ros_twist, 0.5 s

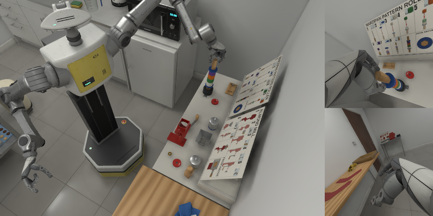R 309 -528 946, 85 17 -49, 24 -97 7, 48, tips 11 7 134, 16 95 136, 7 47 80, -11 44 71. L 485 643 1107, -6 -9 -99, -59 -80 11, 28, tips 14 -20 134, 16 -81 135, 7 -47 73, -11 -44 66. Base. Camera 983 -332 2064, -41 41 -81, 71 70 -1

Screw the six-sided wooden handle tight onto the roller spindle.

right_twist: {linear: {x: 0.000, y: 0.001, z: 0.001}, angular: {x: 0.00, y: 0.00, z: 0.00}}
right_gripper: {position: 0.048}
right_thumb: {thumb_x: 0.000, thumb_y: 0.000, thumb_z: 0.000}
right_index: {index_x: 0.000, index_y: 0.000, index_z: 0.000}
right_middle: {middle_x: 0.000, middle_y: 0.000, middle_z: 0.000}
right_ring: {ring_x: 0.000, ring_y: 0.000, ring_z: 0.000}
left_twist: {linear: {x: -0.004, y: 0.005, z: -0.006}, angular: {x: -0.34, y: 0.07, z: 1.58}}
left_gripper: {position: 0.029}
left_thumb: {thumb_x: 0.000, thumb_y: -0.003, thumb_z: 0.000}
left_index: {index_x: 0.000, index_y: 0.002, index_z: 0.000}
left_middle: {middle_x: -0.002, middle_y: 0.000, middle_z: 0.010}
left_ring: {ring_x: 0.000, ring_y: 0.000, ring_z: 0.006}
cmd_vel: {linear: {x: 0.000, y: 0.000}, angular: {z: 0.000}}
